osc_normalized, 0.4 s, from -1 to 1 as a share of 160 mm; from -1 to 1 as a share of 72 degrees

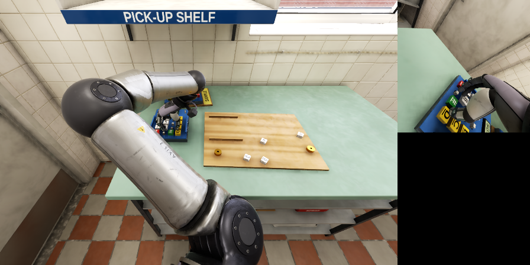R 352 -430 60, 0 0 -100, 93 37 0, 35, tips 12 14 105, 20 61 106, 6 61 105, -9 34 54. Base. Head -67 45. Camera 82 -77 459, 28 -65 -70, -92 -39 0

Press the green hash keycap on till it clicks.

[-0.032, -0.014, -0.002, -0.002, 0.007, 0.003, 0.21, -0.002, 0.006, 0.001, 0.000, 0.000, 0.000, 0.000, 0.000, 0.000, 0.000, 0.000, 0.000, 0.000, 0.000, 0.000, 0.000, 0.000]
